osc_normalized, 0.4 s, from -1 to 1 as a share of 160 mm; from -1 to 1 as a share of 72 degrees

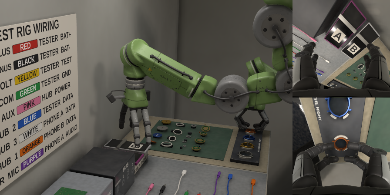R 293 -200 821, 0 0 -100, 93 36 0, 29, tips 18 -23 131, 18 22 131, -18 14 129, -18 -14 129. L 434 357 932, 1 0 -100, 88 -48 1, 126, tips 18 74 147, 18 -74 147, -18 -74 147, -18 74 147. Base. Camera -363 1279 1412, 61 -74 -29, -77 -64 2

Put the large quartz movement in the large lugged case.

[0.004, 0.001, 0.038, 0.003, 0.000, 0.000, 0.44, 0.000, -0.007, -0.007, 0.000, 0.013, -0.006, 0.000, 0.056, 0.006, 0.000, -0.047, 0.006, 0.000, 0.000, 0.000, 0.000, 0.000, 0.000, -1.00, 0.000, 0.000, 0.000, 0.000, 0.000, 0.000, 0.000, 0.000, 0.000, 0.000, 0.000, 0.000, 0.000, 0.000, 0.000]
